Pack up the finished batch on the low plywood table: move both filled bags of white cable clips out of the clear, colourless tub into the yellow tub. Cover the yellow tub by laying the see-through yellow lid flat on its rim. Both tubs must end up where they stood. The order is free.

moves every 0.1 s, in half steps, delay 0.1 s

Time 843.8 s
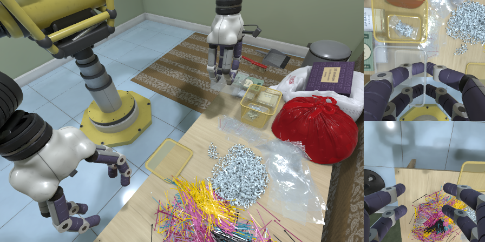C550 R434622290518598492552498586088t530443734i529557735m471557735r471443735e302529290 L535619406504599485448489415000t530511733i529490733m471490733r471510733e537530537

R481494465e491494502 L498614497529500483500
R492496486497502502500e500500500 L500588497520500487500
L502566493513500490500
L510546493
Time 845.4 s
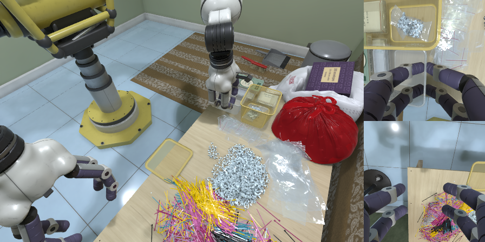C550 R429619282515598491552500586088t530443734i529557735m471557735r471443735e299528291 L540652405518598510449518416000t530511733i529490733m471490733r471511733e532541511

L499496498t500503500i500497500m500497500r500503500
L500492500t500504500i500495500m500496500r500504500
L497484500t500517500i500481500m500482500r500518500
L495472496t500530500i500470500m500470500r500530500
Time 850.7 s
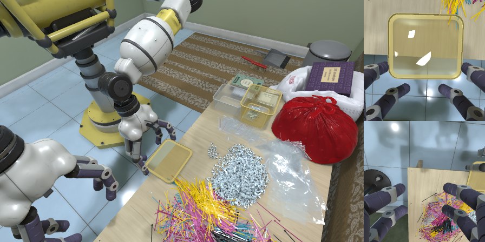C550 R429619281515598491552500586088t530443734i529557735m471557735r471443735e299528291 L457669353521597485444500417166t530598735i529406735m471456734r471544734e499553460

L500492500t500477501i500530501m500478502r500522502
L501480502t500485501i500525502m500473502r500527502
L508462504t500489501i500522502m500478501r500522501
L516448508t500490502i500519502m500484500r500516500e514460515
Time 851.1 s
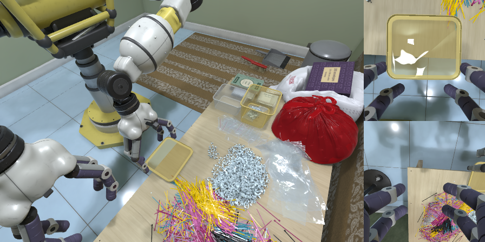C550 R429619281515598491552500586088t530443734i529557735m471557735r471443735e299528291 L458666353522597485444500417167t530595734i529402734m471433736r471567736e500552461

L537440519t500491501i500517501m500490499r500510499
L559440531t500491501i500515501m500493499r500507499
L575444539501498502500t500491501i500513501m500494499r500505499
L579446541i500513502r500504500
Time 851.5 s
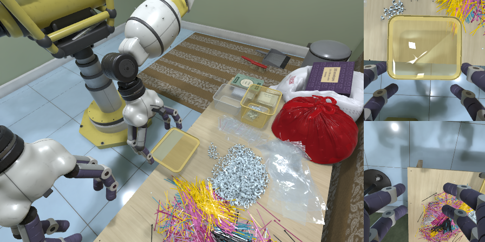C550 R429619282515598491552500586088t530443734i529557735m471557735r471443735e298528291 L467654358522596485444500417168t530597733i529403733m471420735r471580735e506543467

L579446541t500492501i500512502m500497500r500503500
L580448542503498500500m500498500r500502500
L584450544m500498500r500502500
L585456546t500493501i500512502
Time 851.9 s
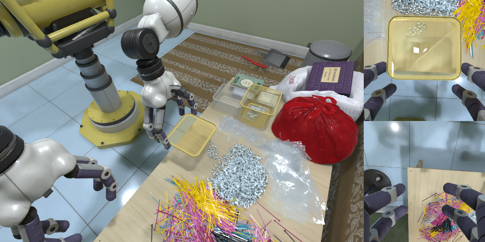C550 R429619281515598491552500586088t530443734i529557735m471557735r471443735e298528291 L484642367521596484444499417168t530596733i529403733m471416735r471584735e517536482

L591462547
L588470546503496500500m500499500e531478564
L591476547
L592482548i500511502
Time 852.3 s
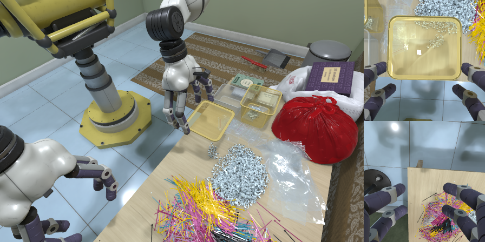C550 R429619282515598491552500586088t530443734i529557735m471557735r471443735e298528291 L503634377521597485445499416168t530597733i529403733m471415735r471585735e525532497

L593488550502498499500
L593492550
L592496548
L592500548502496499500e518500557
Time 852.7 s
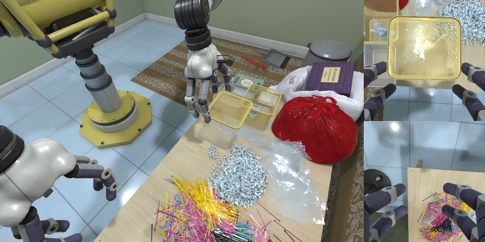C550 R429619282515598491552500586088t530443734i529557735m471557735r471443735e298528291 L524632388521597485446499416168t530597733i529403733m471415735r471585735e532531512

L593502550e516500558
L592500548e515504556
L590502549e513502553
L585500546500498497500
